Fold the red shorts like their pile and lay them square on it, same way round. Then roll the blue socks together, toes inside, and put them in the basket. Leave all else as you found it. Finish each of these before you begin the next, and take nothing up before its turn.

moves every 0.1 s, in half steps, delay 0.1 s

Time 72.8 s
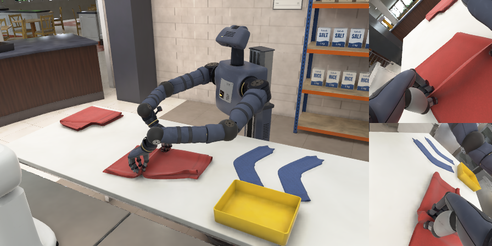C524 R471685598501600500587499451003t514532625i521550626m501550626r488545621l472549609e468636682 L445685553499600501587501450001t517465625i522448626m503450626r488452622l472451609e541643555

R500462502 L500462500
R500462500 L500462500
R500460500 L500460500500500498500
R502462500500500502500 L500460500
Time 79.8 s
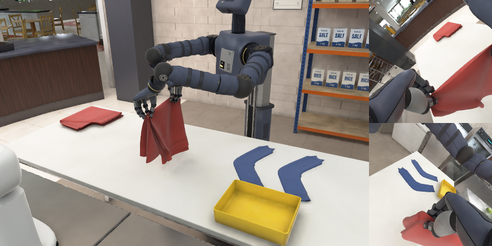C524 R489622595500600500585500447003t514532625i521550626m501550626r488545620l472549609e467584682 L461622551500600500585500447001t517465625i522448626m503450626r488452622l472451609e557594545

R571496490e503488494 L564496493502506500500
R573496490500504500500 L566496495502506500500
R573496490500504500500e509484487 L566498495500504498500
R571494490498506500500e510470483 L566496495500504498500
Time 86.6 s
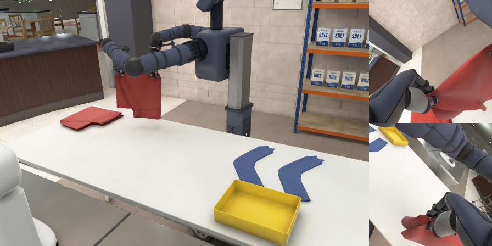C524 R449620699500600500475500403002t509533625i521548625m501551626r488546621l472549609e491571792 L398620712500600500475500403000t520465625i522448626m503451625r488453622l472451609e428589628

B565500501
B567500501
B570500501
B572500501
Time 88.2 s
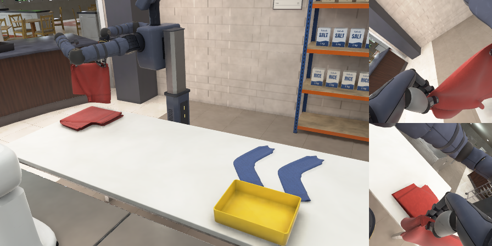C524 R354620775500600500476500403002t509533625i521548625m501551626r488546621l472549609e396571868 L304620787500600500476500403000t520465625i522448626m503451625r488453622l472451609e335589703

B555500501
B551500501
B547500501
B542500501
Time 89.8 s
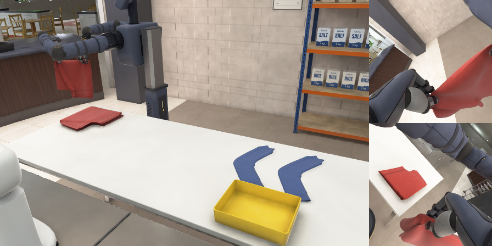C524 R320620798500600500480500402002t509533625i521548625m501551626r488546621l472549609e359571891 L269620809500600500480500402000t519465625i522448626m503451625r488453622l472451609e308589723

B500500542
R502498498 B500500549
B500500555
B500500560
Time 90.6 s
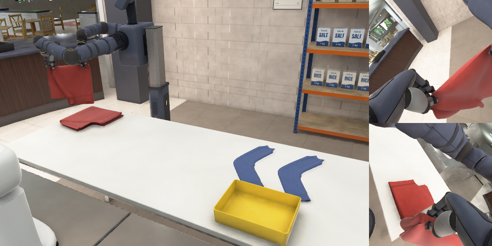C524 R331620764500600500516500401002t510533625i521548625m501552626r488546621l472549609e335571865 L279620755500600500517500401000t519465625i522448626m503451625r488453622l472451609e345589690

R504498500 Lt503455474 B500500580
B500500582
B500500584
B500500584
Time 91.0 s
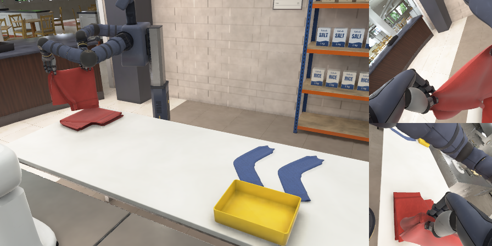C524 R343620746500600500538500407003t511533625i521549625m501552627r488545621l472549609e324571843 L295620726500600501538500407000t519465625i522448626m503451626r488453622l472451609e377589676

B500500583
B500500582
B500500580
B500500577
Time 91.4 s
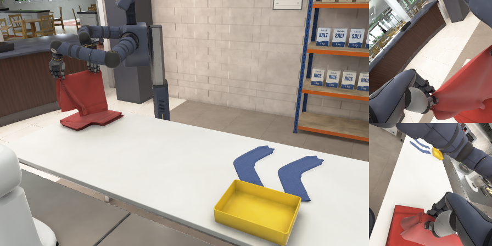C524 R362620729500600500560500420003t512533625i521549625m501552627r488545621l472549609e319571819 L319620698500600501560500420000t518465625i522448626m503451626r488453622l472451609e412589670

B500500573
B500500568
B500500563
L498498502 B500500558
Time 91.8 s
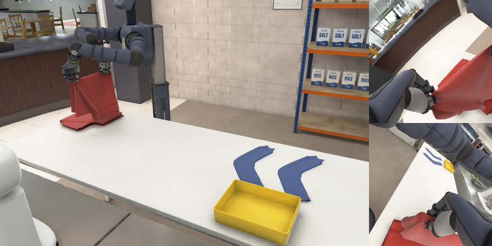C524 R383620718500600500577500436003t513533625i521550625m501552627r488545621l472549609e319571798 L349620678500600501577501436000t518465625i522448626m503451626r488453622l472451609e441589671

B500500552
L498498502 B500500545
B500500538
R498498502 B500500530
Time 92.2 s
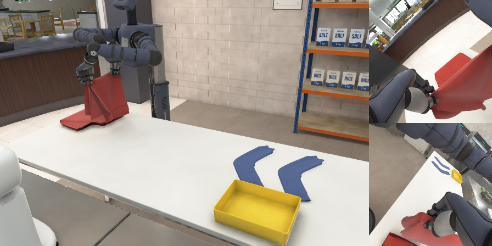C524 R395620714500600500584500446003t513533625i521550626m501551627r488545621l472549609e322571784 L366620670500600501584501446000t518465625i522448626m503451626r488453622l472451609e460589676

L496498502 B500500522
B500500515
R496500502500502500500 L496498502
hold
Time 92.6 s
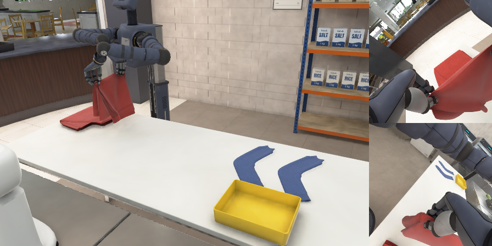C524 R401620713500600500587500452003t514533625i521550626m501551627r488545620l472549609e323571780 L375620667500600500588500452000t518465625i522448626m503451626r488453622l472451609e467589678

hold
hold
hold
hold
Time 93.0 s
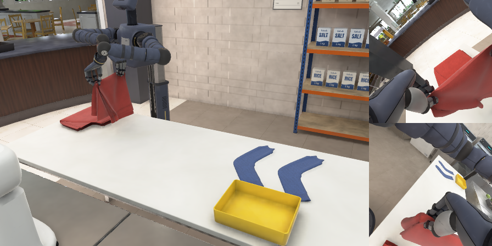C524 R400620713500600500587500451003t514533625i521550626m501551627r488545620l472549609e323571780 L374620668500600500587500452000t518465625i522448626m503451626r488453622l472451609e466589678

hold
hold
hold
hold
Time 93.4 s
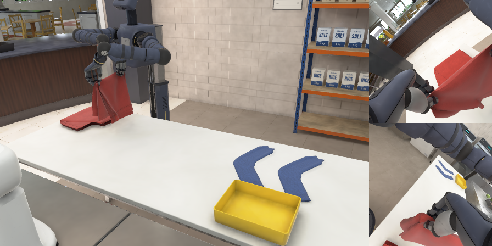C524 R400620713500600500587500451003t514533625i521550626m501551627r488545620l472549609e323571780 L374620668500600500587500452000t518465625i522448626m503451626r488453622l472451609e466589678

hold
hold
hold
hold
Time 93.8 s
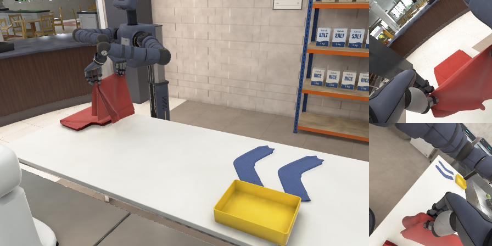C524 R400620713500600500587500451003t514533625i521550626m501551627r488545620l472549609e323571780 L374620668500600500587500452000t518465625i522448626m503451626r488453622l472451609e466589678

hold
hold
hold
hold
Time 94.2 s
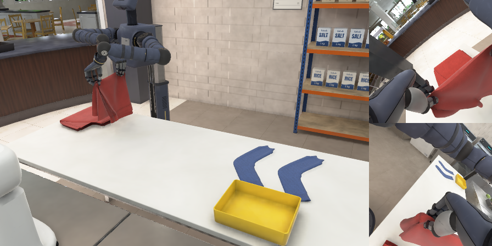C524 R400620713500600500587500451003t514533625i521550626m501551627r488545620l472549609e323571780 L374620668500600500587500452000t518465625i522448626m503451626r488453622l472451609e466589678

hold
hold
hold
hold
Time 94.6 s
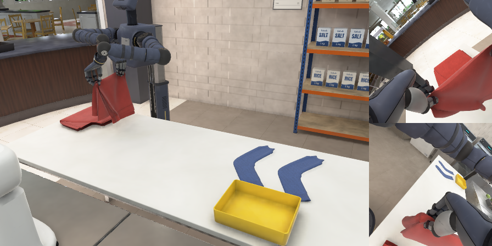C524 R400620713500600500587500451003t514533625i521550626m501551627r488545620l472549609e323571780 L374620668500600500587500452000t518465625i522448626m503451626r488453622l472451609e466589678

hold
hold
hold
hold
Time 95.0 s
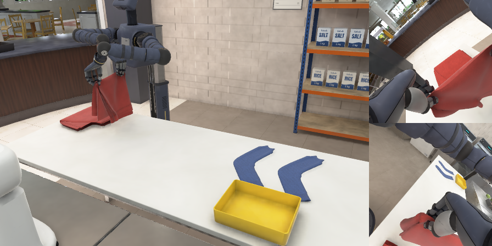C524 R400620713500600500587500451003t514533625i521550626m501551627r488545620l472549609e323571780 L374620668500600500587500452000t518465625i522448626m503451626r488453622l472451609e466589678

hold
hold
hold
hold
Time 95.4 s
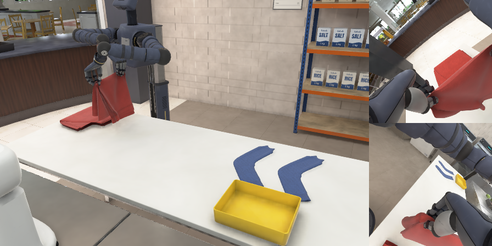C524 R400620713500600500587500451003t514533625i521550626m501551627r488545620l472549609e323571780 L374620668500600500587500452000t518465625i522448626m503451626r488453622l472451609e466589678

hold
hold
R498500502 L498500502
R494506503 L494504503
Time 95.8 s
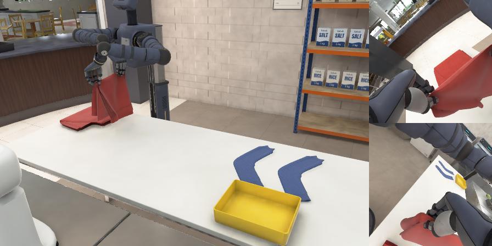C524 R400620713500600500587500451003t514533625i521550626m501551627r488545620l472549609e323571780 L374620668500600500587500452000t518465625i522448626m503451626r488453622l472451609e466589678

R491512505 L490512503
R489516505 L489516505
R487518506 L485518506
R483520508 L483520508
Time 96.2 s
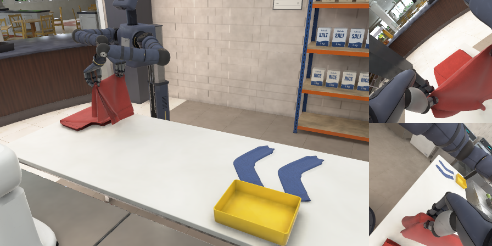C524 R398623714500600500587500451003t514533625i521550626m501551627r488544620l472549609e321573781 L372623668500600500587500452000t518465625i522448626m503451626r488453622l472451609e465590677

R481522510 L481522508
R479524510 L479522508
R477524511 L477524511
R477524513 L475526513
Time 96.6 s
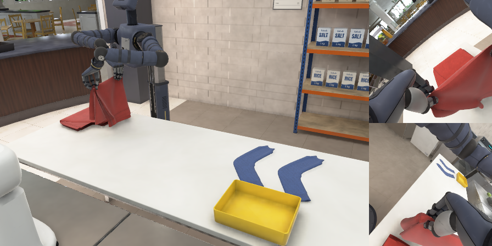C524 R394628715500600500587500451003t514533625i521550626m501551627r488544620l472549609e318577784 L368628670500600500587500452000t518465625i522448626m503451626r488453622l472451609e462593677

R475526513 L475526513
R474528515 L474526515
R472526517e476534521 L472526515
R470526519e476536523 L470526517e486512498
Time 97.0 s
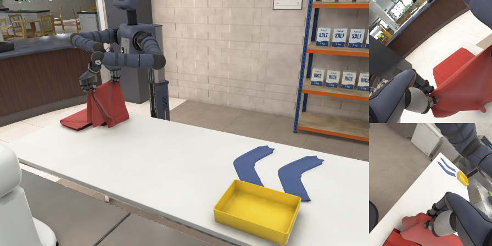C524 R388634718500600500587500451003t514533625i521550626m501551627r488544620l472549609e313582788 L362634673500600501587500452000t518465625i522448626m503451626r488453622l472451609e457596676

R468528520 L468526520
R466526520 L466524520
R466526522500500498500 L466528520
R464526522498500496500 L464526520498500498500
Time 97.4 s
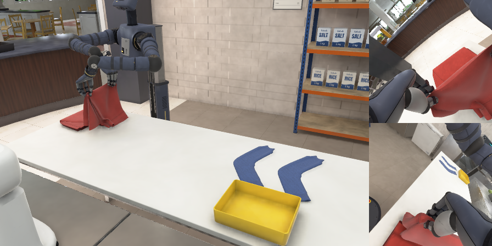C524 R381640722500600500587500451003t514533625i521550626m501551627r488544620l472549609e308587794 L355640677500600500587500451000t518465625i522448626m503451626r488453622l472451609e451599675

R462526522498500496500 L462524522498500496500
R460526525498500496500 L460522523498500496500
R460524525497500494500 L460524523498500496500
R462524524497500494500 L460524523498500496500
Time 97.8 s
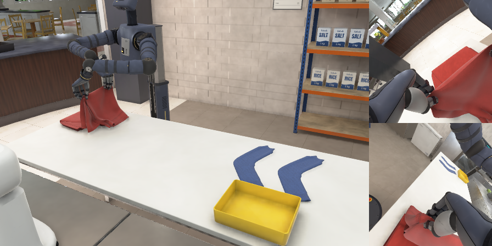C524 R373646727503600498587496451003t514533625i521550626m501552627r488544620l472549609e302593803 L347645681503600499587497451000t518465625i522448626m503451626r488453622l472451609e443603675

R464526522497500494500e480522540 L462526522496500496500
R464528522497500492500e483524542 L464528520496500496500
R464530522497500492500 L466530520495500494500
R466532520495500491500 L466530520495500494500
